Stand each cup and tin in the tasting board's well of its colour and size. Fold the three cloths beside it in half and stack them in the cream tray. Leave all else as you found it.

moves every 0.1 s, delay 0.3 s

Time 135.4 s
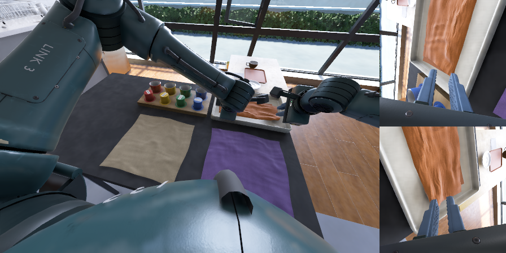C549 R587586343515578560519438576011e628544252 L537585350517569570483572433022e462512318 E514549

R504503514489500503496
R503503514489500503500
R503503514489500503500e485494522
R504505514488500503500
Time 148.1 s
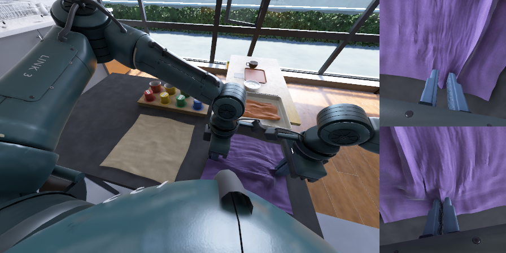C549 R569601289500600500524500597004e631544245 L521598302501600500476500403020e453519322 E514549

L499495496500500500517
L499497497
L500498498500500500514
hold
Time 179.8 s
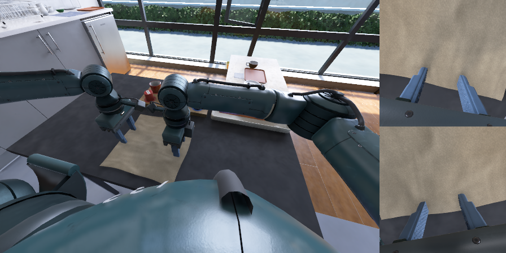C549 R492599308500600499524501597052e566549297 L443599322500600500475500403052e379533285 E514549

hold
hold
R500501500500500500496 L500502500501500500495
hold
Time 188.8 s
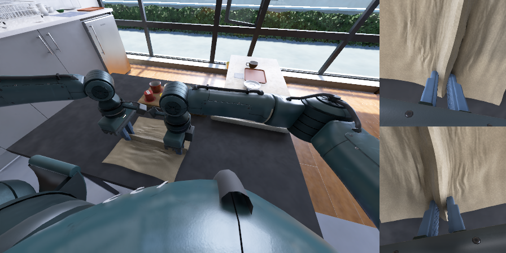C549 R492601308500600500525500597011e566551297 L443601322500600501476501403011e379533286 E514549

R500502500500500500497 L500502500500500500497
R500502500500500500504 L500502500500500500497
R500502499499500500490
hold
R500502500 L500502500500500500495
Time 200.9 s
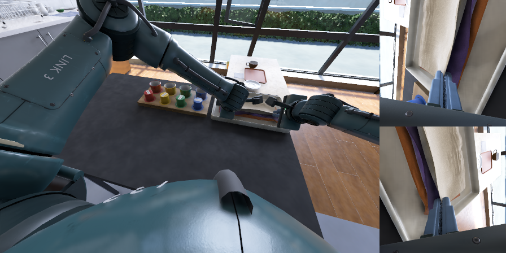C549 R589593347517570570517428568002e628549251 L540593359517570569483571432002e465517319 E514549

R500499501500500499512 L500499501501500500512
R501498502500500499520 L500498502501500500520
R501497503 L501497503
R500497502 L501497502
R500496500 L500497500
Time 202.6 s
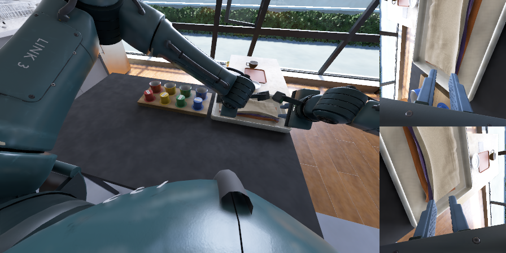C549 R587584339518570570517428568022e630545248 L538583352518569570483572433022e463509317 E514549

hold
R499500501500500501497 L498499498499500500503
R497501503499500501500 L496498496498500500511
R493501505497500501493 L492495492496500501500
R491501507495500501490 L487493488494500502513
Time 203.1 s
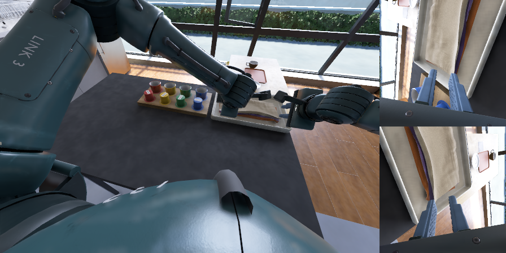C549 R587582338518570569517428568022e630545247 L537582351518570570483572433022e462508317 E514549

R488501510494500501500 L483491483492500502500
R487502512493500502500 L480490480490499502518
R487502513492500502500 L478488478489499503500
R487502512492500502492 L477488478489500503518e477488495
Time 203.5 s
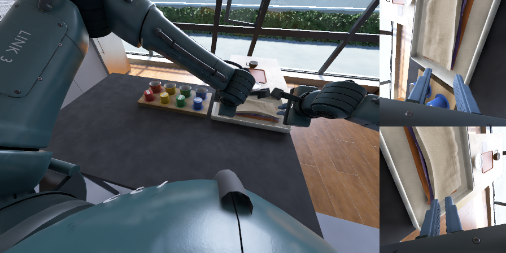C549 R584583340516573566518432571008e629544251 L534580347517574565482567429042e458506316 E514549

R488503512492500502500 L478488477490500503500
R489504512492500502500 L478488477490500503517
R490507512491500503500 L478488478489500503500
R490511512491500503500 L478488478489499503518
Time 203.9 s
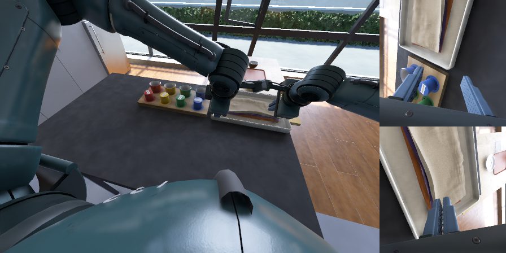C549 R578584346514581557520441578000e623544261 L524575337514584553480555419068e448501315 E514549

R493517509493500502500 L478488477489499503500
R496520506496500501500 L479488478490500502513
R498518503 L482490482491500502500e482497494
R500515501e499502501 L485492486493500502503
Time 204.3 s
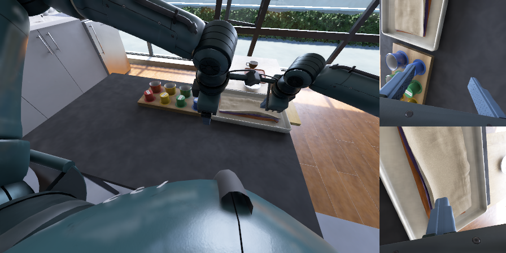C549 R574587351511588546522453585000e617544269 L515570327510592539478540411094e438499313 E514549

R500511500e500501500 L491494490495500502500
R500506500 L495497494
L497499498
hold
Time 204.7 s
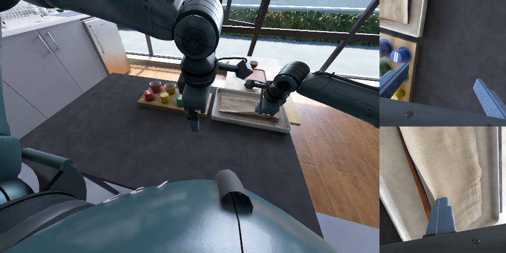C549 R572595353510590542522456587000e615546272 L507565319507596526477527407110e430497310 E514549

hold
hold
R500497500
R500493500
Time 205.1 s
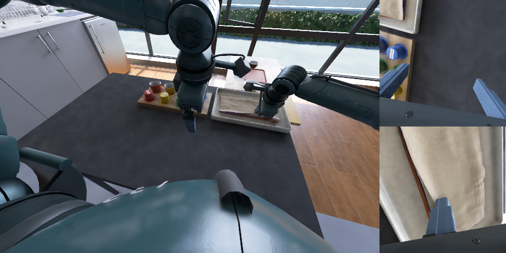C549 R572596353510590543522456587000e615546272 L505564317506597524476525406110e428497310 E514549

R500486499
R500479498499500499510
R501472494498500499508
R501469489498500500524
R502471481498500500500
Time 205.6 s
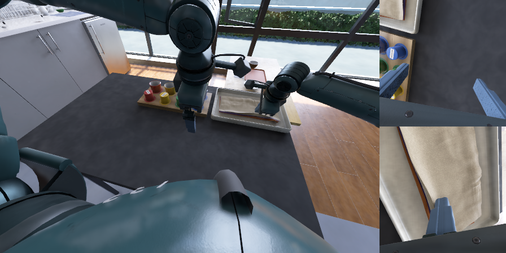C549 R572593353510590543522456587000e615545271 L505564317506597524476525406110e428497310 E514549

R503475474497500501536
R504479469497500501500
R505483467497500501535
R506485466496500501500e513491480
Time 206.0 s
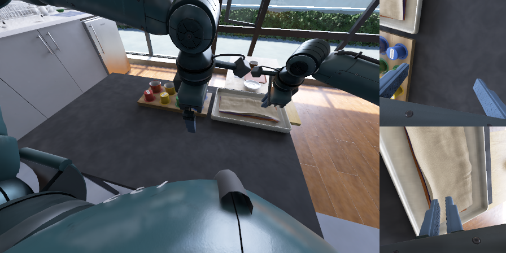C549 R573580347511591540522458588015e617540270 L505564317506597524476525406110e428497310 E514549

R506487466496500501532e512492480
R506488465496500501500e512492478
R507489465496500501528e511495478
R507490464496500501500
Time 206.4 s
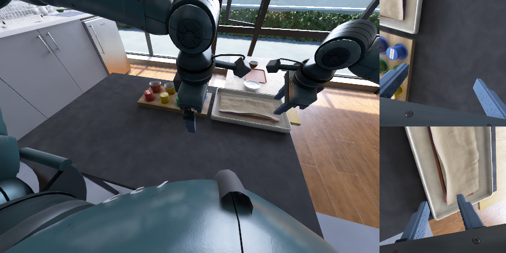C549 R575572333509593536523463590051e623536261 L505564317506597524476525406110e428497310 E514549

R508491464496500501522
R508493464495500501500
R508495465495500501511
R507497470
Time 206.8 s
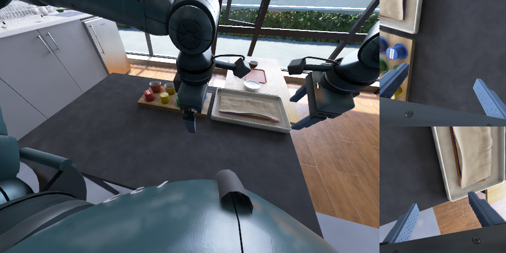C549 R578567317508595531523468592087e628534251 L505565317506597524476525406110e428497310 E514549

R506498476497500500500
R504499484
R502500491
hold
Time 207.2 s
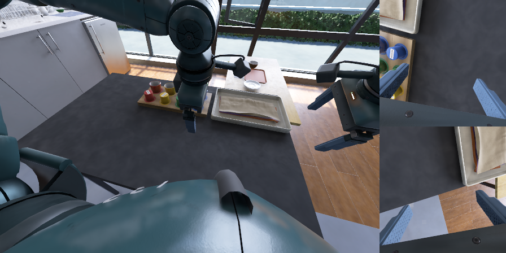C549 R581565302507596526523473593107e632534240 L505565317506597524476525406110e428497310 E514549

R501500499
hold
R500500500
hold
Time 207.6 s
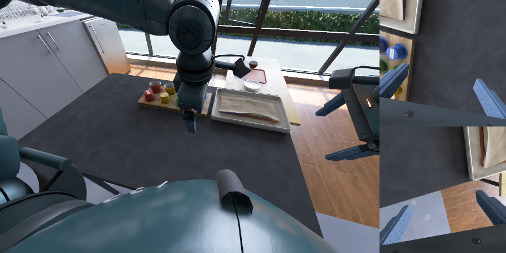C549 R583565297507597524523475594107e633534237 L505565317506597524476525406110e428497310 E514549

hold
hold
hold
hold
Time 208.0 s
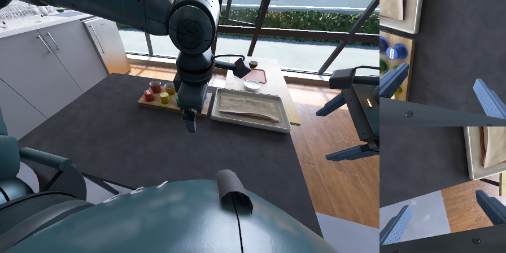C549 R583565297507597524523475594107e633534236 L505565317506597524476525406110e428497310 E514549

hold
hold
hold
hold
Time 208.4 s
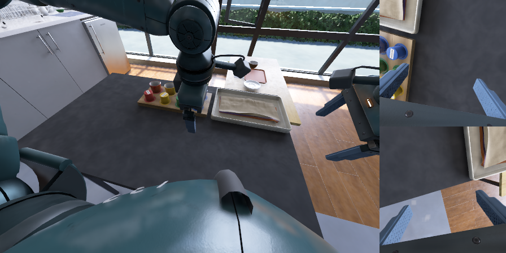C549 R583565297507597524523475594107e633534236 L505565317506597524476525406110e428497310 E514549

done
